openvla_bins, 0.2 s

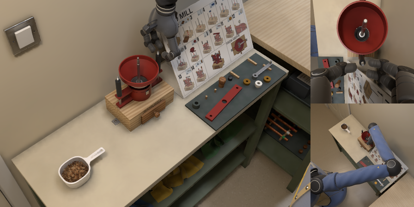R 16 -173 1286, -8 63 77, -64 -63 45, 24, tips 0 -25 159, 15 23 160, -15 21 159. Base. Camera 1095, 0 -63 -78

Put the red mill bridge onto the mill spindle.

128 127 127 128 128 128 41 128 128 128 128 128 128 128 128 128 128 128 128
